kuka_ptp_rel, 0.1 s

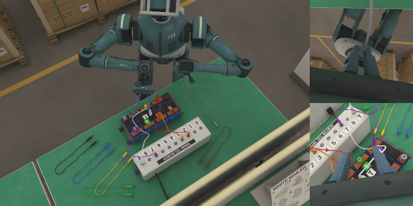R joints 108 29 -100 122 52 -85 -79, 495 -66 253, 77 -1 -63, -4 -100 -4, 44. L joints 86 49 -78 135 -54 90 -70, 203 121 203, -52 -16 -84, 36 -93 -4, 10. Torso joints 369. Base. Camera 1179 115 1617, -46 -8 -88, -9 100 -4

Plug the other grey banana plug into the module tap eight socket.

R: PTP_REL {A1 -0.02, A2 -0.15, A3 -0.01, A4 -0.15, A5 0.03, A6 -0.01, A7 -0.02}
L: PTP_REL {A1 -0.06, A2 0.16, A3 0.01, A4 -0.02, A5 -0.01, A6 0.05, A7 -0.18}
L: GRIP(0.1)
SET_base({forward 2.0, left 3.5, turn_left 3.22})
